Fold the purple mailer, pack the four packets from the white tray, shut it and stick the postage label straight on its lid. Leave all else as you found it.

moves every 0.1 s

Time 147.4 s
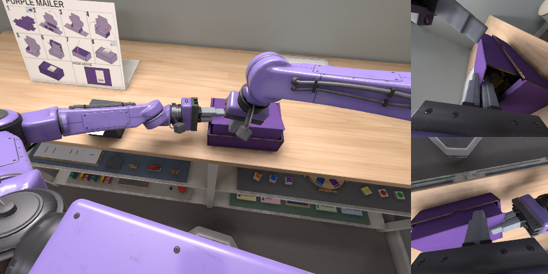C560 R519622325481597513403479509000e599551274 L514630342599513510491595470008e391592299 E516559

R514496539498500500500e494510508
R523505539496500501500
R530510536495500501500
R535512533494500501500
R537514531494500501500
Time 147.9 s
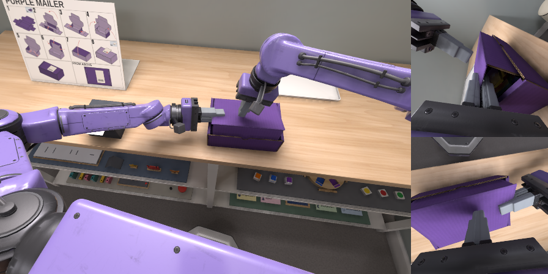C560 R528624339480598507403479510000e598556277 L514630342599513510490595470008e391592299 E516559

R536514529494500501500e500519505
R527514521e499516505
R516513512e499513504
R507513505e500509502
R502512502e500506501
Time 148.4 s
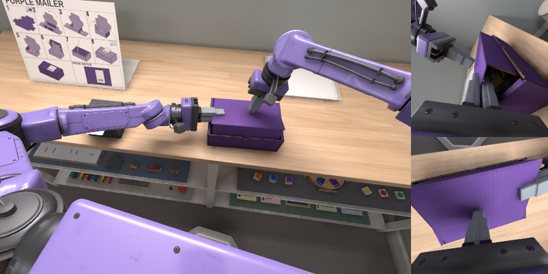C560 R536628346479598502403479511000e598562278 L514630342599513510490595470008e391592299 E516559

R500509500e500504501
R500506500e500503501
L500500500500500500500
hold
hold
hold
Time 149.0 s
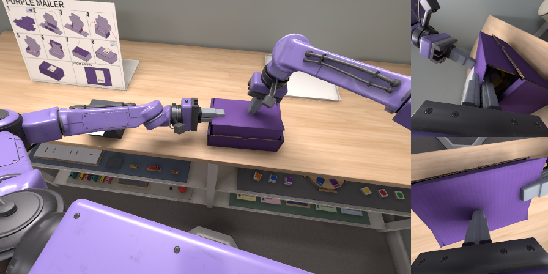C560 R536630346479598502403479511000e598563279 L514630342599513510490595470008e391592299 E516559

L500497501500500500516
L499495501
L490495503
L480497504
L471498505
